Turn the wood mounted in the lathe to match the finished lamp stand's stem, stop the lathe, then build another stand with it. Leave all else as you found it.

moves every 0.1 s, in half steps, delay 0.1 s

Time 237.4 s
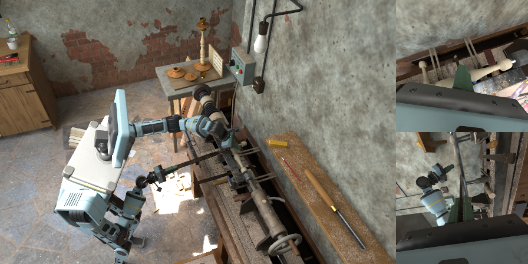C546 R470861525591492540508600503007e389904443 L560844543565576498481514403000e465831583

hold
hold
hold
hold
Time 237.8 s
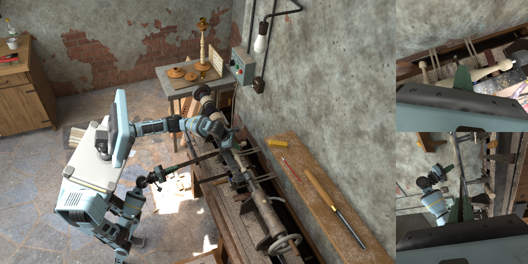C546 R470861525591492540508600503007e389904443 L560844543565576498481514403000e465831583

hold
R496496499
R489496495 L500500502
R490494500503500495500
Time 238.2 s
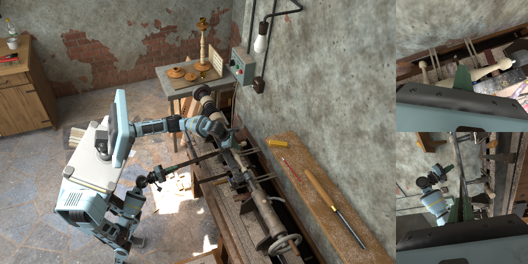C546 R469861525591492540508600503007e389904443 L560844543565576498481514403000e465831584

R491494504504498493500 L497500503
R491494510
R493494513501500494500 L499500504
R498492510500500498500
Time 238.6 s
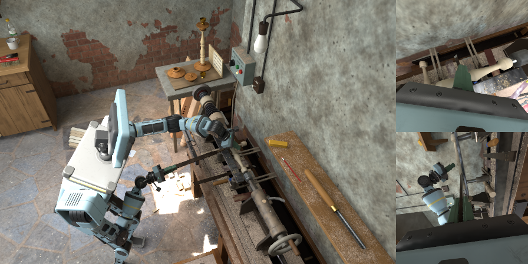C546 R468861526591490541509600503007e387904444 L560844544565576498481514403000e465831584

R503494505500500500500 L499500504
R506494501502500500500
R506498501 L498500502
R504498501 L498498502
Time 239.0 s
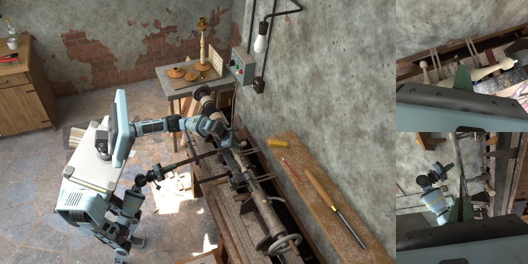C546 R468860527591493541506600503007e389904445 L559844544565576498481514403000e464831585

R502498500 L499500504500498500500
Re507498497 L499500504
hold
R502498500 L500500502
